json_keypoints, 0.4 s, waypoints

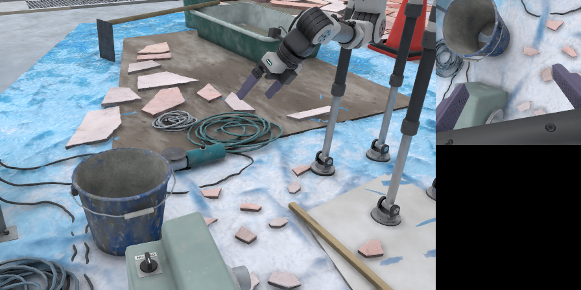R 617 71 498, 38 -40 -83, -91 -33 -25, 110. Camera 1178 951 917, -40 -78 -48, -90 44 3
{"arm": {"points": [571.5, 119.5, 597.7, 675.8, 92.2, 514.0, 557.4, 49.8, 481.2]}}

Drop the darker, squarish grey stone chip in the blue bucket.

{"arm": {"points": [506.6, 146.2, 496.3, 610.0, 165.8, 409.4, 521.2, 75.3, 380.6]}}
